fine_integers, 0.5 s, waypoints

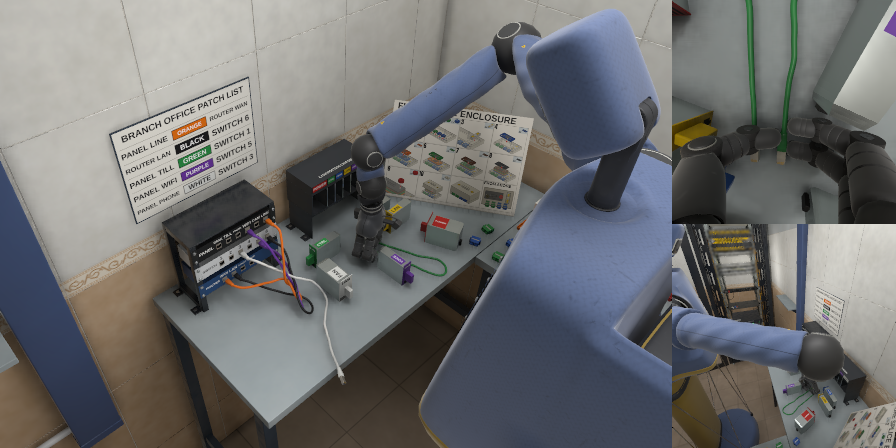R 679 -273 3, 3 -9 -100, -34 94 -10, 6, tips 0 -15 157, 15 13 159, -15 14 159. Base. Camera -125 637 1205, 54 -51 -67, -69 -73 1
67874,-27312,253,-5370,30793,-1520,624,0,-1496,15684,1517,1334,15896,-1517,1423,15886,0,0,0

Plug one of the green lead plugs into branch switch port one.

67852,-27330,154,-5370,30801,-1507,46,0,-1127,15904,1517,1023,16044,-1517,1021,16045,5,0,0
